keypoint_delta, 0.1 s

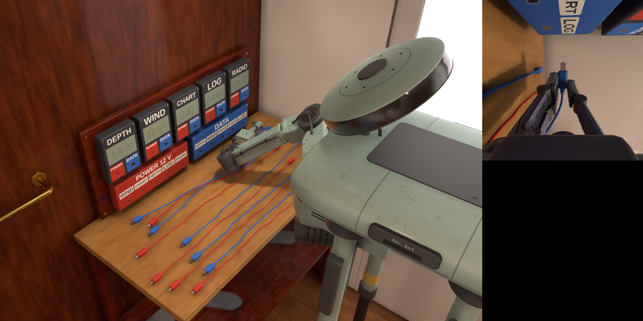R 67 961 1470, 44 3 90, 3 -100 2, 14. Base. Camera 1832, 0 61 80, 100 0 0

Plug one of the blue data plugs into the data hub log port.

R486522511495482502493510502 B500500500
